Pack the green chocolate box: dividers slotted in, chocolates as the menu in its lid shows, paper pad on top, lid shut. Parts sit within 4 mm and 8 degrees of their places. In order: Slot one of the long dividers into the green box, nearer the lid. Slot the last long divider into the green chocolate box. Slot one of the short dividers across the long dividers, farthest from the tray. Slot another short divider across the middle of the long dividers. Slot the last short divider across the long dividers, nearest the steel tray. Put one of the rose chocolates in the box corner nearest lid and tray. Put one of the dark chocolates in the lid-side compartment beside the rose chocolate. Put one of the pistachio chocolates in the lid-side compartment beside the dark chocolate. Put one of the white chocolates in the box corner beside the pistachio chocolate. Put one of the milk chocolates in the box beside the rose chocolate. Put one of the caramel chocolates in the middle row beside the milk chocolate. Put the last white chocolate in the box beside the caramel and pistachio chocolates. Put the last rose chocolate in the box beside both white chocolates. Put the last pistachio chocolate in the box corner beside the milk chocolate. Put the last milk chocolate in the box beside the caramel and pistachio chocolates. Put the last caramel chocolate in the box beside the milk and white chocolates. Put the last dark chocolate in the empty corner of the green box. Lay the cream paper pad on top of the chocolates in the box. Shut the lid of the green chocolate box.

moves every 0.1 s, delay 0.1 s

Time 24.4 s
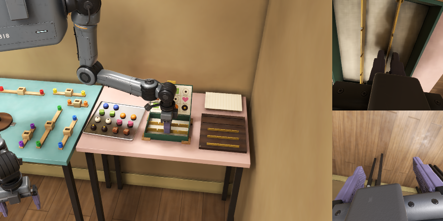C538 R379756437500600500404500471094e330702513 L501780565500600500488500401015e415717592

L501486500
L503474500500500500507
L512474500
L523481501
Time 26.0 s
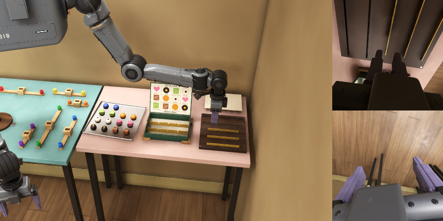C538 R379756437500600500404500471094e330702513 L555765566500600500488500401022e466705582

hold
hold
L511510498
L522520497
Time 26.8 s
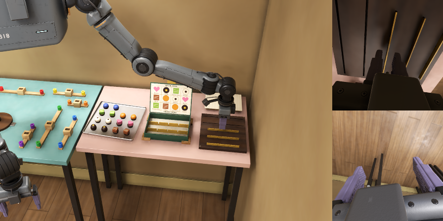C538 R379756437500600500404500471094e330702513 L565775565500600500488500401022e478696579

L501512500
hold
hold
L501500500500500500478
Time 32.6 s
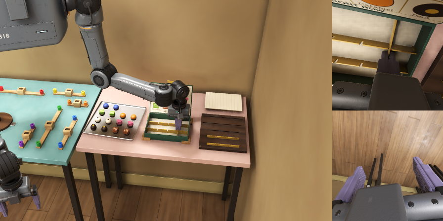C538 R379756437500600500404500471094e330702513 L514780569500600500599500487001e431717585

L500500501500500500514
hold
hold
hold
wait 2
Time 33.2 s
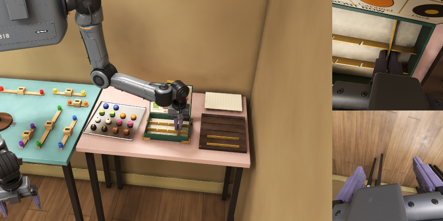C538 R379756437500600500404500471094e330702513 L514780569500600500599500488015e431717585

hold
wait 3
L500494500500505500500
L500488500500510500500
L500484500500514500500
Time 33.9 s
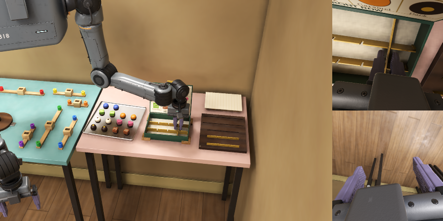C538 R379756437500600500404500471094e330702513 L514778569500600500598500482015e431717586

L501482499500516500507
L504484498500517500500
L509487497500517501500
L512490495500517501500
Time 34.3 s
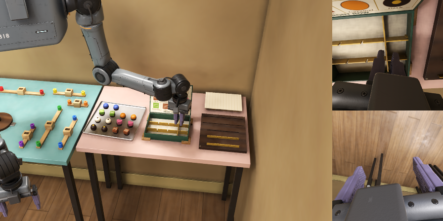C538 R379756437500600500404500471094e330702513 L515771569500600500591500459019e432717593

L515493494500517500500
L517496493500518500500
L519498493500518500500
L520498493499517500500
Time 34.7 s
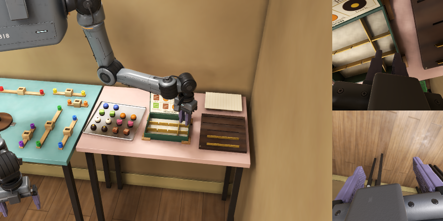C538 R379756437500600500404500471094e330702513 L522769566500600501577501436022e438716591

L519498492499517500500
L519498492500517500500
L520498493500517499500
L520498493500517499500
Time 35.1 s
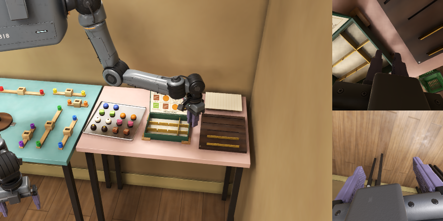C538 R379756437500600500404500471094e330702513 L530768563499600500558500418022e445714586

L519498493500517500500
L519497492500517500500
L520497492500517500500
L520498493500517500500
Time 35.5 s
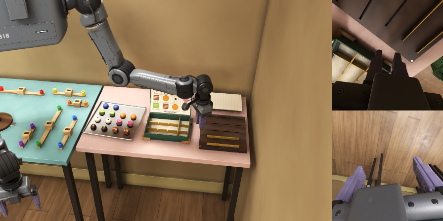C538 R379756437500600500404500471094e330702513 L539767560500600500534500406022e452712582

L519498493500517500500
L519498493500517499500
L519497493499517499500
L518498493499516500500
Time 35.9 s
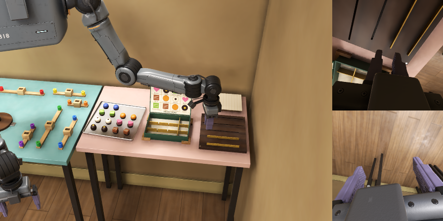C538 R379756437500600500404500471094e330702513 L548766557500600500508500400022e460708579

L517498493500515500500
L512498495500511500500
L507499497500506500500
hold
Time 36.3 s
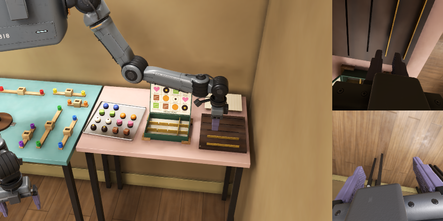C538 R379756437500600500404500471094e330702513 L554765554500600500489500401022e466704577

hold
L500500500500500500500
hold
L502502500
L511510499
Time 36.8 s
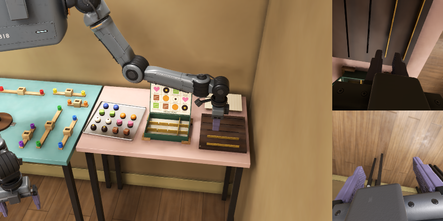C538 R379756437500600500404500471094e330702513 L555765554500600500488500401022e467703576

L521518497
L522521497
L516523497
L508523498
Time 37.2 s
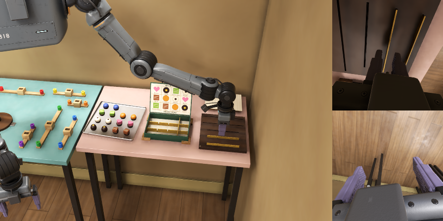C538 R380756437500600500404500471094e330702513 L562773553499600500488500401022e476696574

L503520499
L501512500
hold
hold
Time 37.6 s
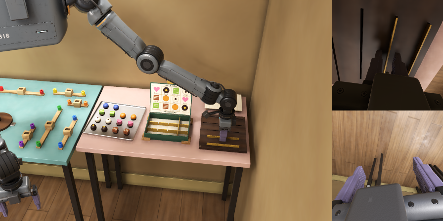C538 R379756437500600500404500471094e330702513 L564780553500600500488500401022e483689572

L500500500500500500478
hold
hold
hold
hold
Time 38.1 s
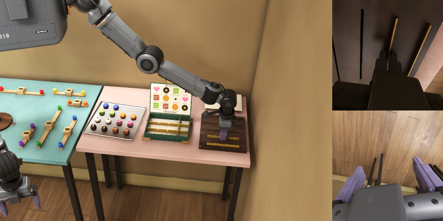C538 R379756437500600500404500471094e330702513 L564780553500600500488500401002e483689572

hold
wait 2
L500491500500498500500
L500482500500495499500
L500476500500490499500
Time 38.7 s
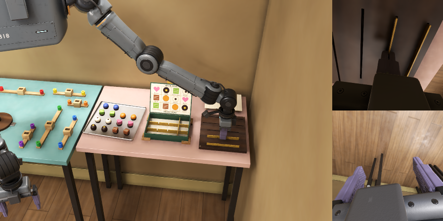C538 R379756437500600500404500471094e330702513 L564779553500600500489500401001e482690572

L498475501500485500500
L493479502501483500500
L485486504501482500500
L477493506500482500500
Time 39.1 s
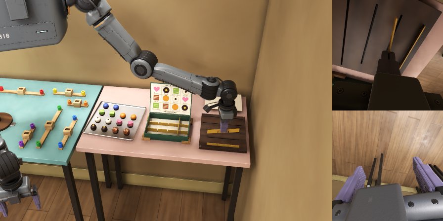C538 R379756437500600500404500471094e330702513 L563768553501600500509500400001e476696573

L473498508500482500500
L472500509501482500500
L472501509501483500500
L472501509500483500500
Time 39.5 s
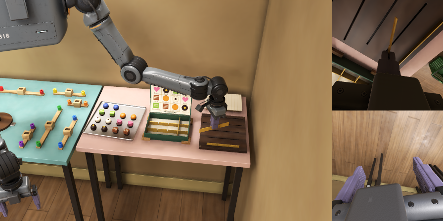C538 R379756437500600500404500471094e330702512 L551766556501600501536501407001e464705576

L471501509500482500500
L471500508501482500500
L472500508501482500500
L472500509500482500500
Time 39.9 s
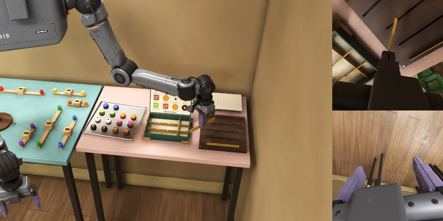C538 R379756437500600500404500471094e330702512 L539766560501600502560501420001e454711582

L472501509500483500500
L472501509501483500500
L472500508501482500500
L472500509500482500500
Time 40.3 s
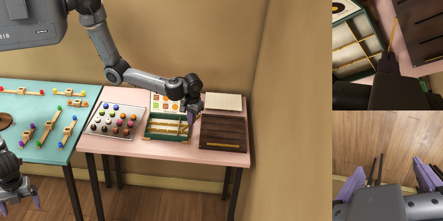C538 R379756437500600500404500471094e330702512 L526766564501600503579501439001e445714591

L471501509500482500500
L471500509500483500500
L472500508500483500500
L472500508501482500500
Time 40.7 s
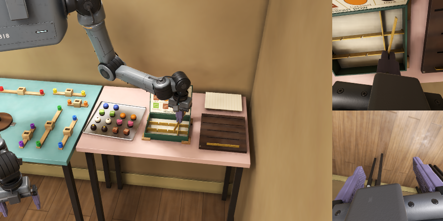C538 R379756437500600500404500471094e330702512 L514766567501600503593500462001e437716600

L474502508501483500500
L482506506500488500500
L489510503500494501500
L496507500
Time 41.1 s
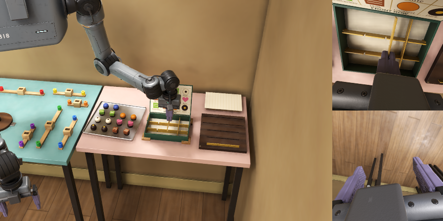C538 R379756437500600500404500471094e330702513 L503768571501600504599500485001e431715608

L499503500
L500500501500500500500
hold
L500500500
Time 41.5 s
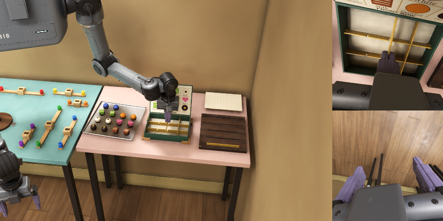C538 R379756437500600500404500471094e330702513 L502769571500600504599500487001e429715607

L500503500
L500506500
L500507500
L500505500
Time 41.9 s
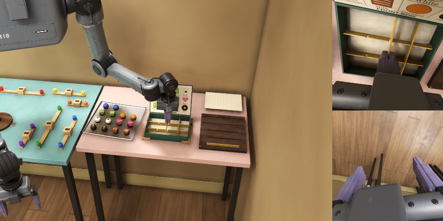C538 R379756437500600500404500471094e330702513 L502771571500600504599500487001e429716606

L500503498
L500502497
L500503498
L500505500
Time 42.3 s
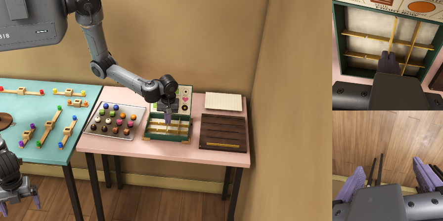C538 R379756437500600500404500471094e330702513 L502772570500600504599500487001e428716603

L500507500499499500500
L500508500498499500500
L501509501497500500500
L500510501497500500500
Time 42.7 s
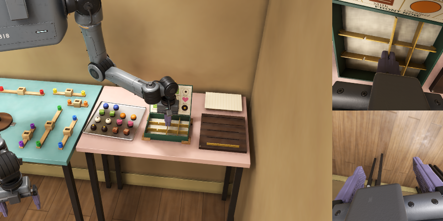C538 R379756437500600500404500471094e330702513 L502775570500600503599500488001e426717599

L499511501
L499511501
hold
hold
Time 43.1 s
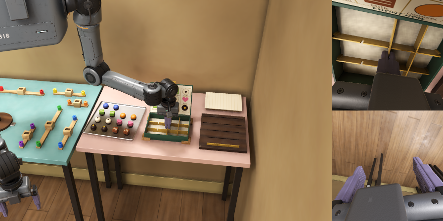C538 R379756437500600500404500471094e330702513 L502779571500600500599500488001e422718591

L500501500
hold
L500501501500500500514
hold
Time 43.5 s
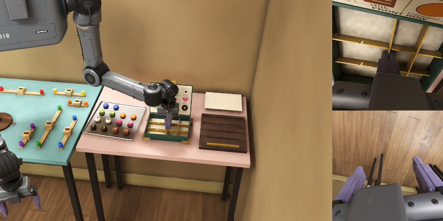C538 R379756437500600500404500471094e330702513 L502780571500600500599500488001e422718590

hold
hold
hold
hold
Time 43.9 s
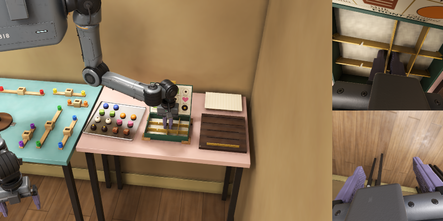C538 R379756437500600500404500471094e330702513 L502780571500600500599500488015e422718590

hold
hold
L500492500500505500500
L501484499500511500500
L502480499500514500500
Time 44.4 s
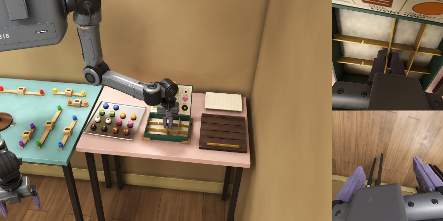C538 R379756437500600500404500471094e330702513 L502778570500600500599500483015e422718592

L504480498500516500507
L509484494500517500500
L514489491500518500500
L519493488500518501500
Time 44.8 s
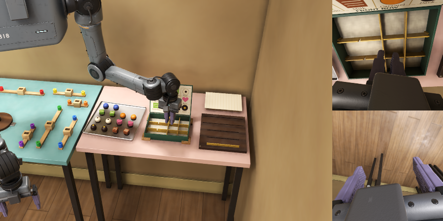C538 R379756437500600500404500471094e330702513 L505770569500600500591500459015e426717600

L522496487500517500500
L523498487500517500500
L523498487500517500500
L524497487500517500500
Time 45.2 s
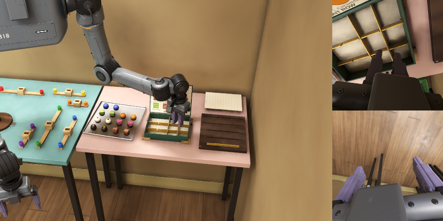C538 R379756437500600500404500471094e330702513 L514769563500600500577501436022e434717595

L523498487499517500500
L523498487499517500500
L523498486500517499500
L523498486500517499500
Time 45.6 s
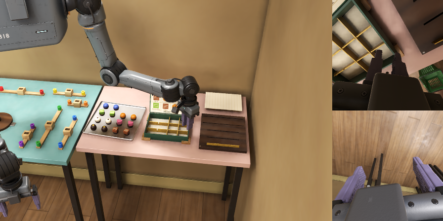C538 R379756437500600500404500471094e330702513 L525768558499600500558500418022e442715588

L522498487500517500500
L523497487500517500500
L523498487500517500500
L523498487500517500500
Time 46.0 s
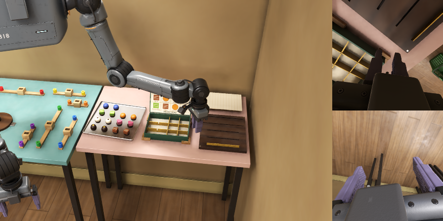C538 R379756437500600500404500471094e330702513 L535767552500600500535500406022e450712581

L523498487500518499500
L523497486500518499500
L523497487500517500500
L522498488499516500500
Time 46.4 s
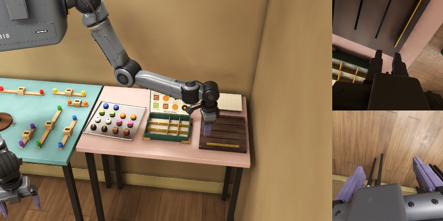C538 R379756437500600500404500471094e330702513 L545766546500600501508501400022e459708575

L520498489499514500500
L514499492500510500500
L508499495500506499500
L503500498500503499500
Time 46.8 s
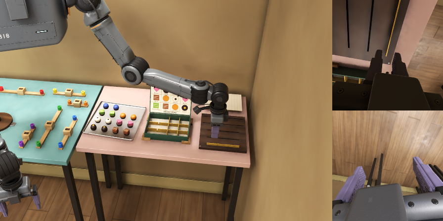C538 R379756437500600500404500471094e330702513 L553765542500600500490500401022e467702571

hold
L500500500
hold
L502502500
L511510498
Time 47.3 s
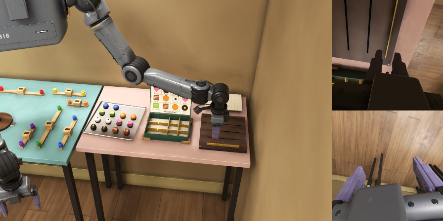C538 R379756437500600500404500471094e330702513 L553765542500600500488500401022e468702571

L521518497
L522521496
L517522497
L509523499
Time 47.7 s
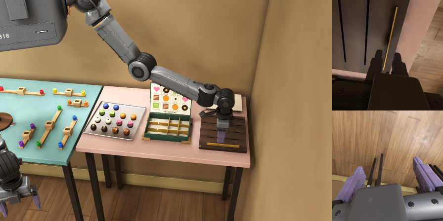C538 R379756437500600500404500471094e330702513 L560772541500600500488500401022e477694567

L504520500
L500512500
hold
L499502500
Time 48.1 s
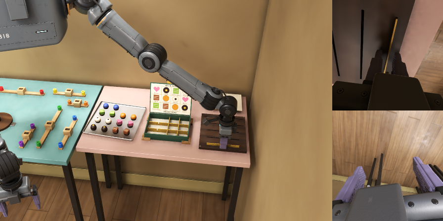C538 R379756437500600500404500471094e330702513 L563780540500600500488500401022e486683565

L500501500500500500478
hold
L500500500
hold
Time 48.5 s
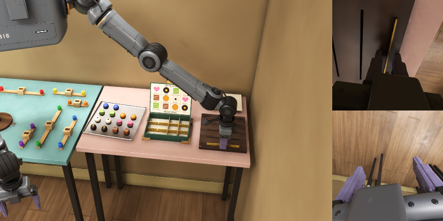C538 R379756437500600500404500471094e330702513 L562780540500600500488500401022e486683565

hold
hold
hold
hold
L500491500500498500500
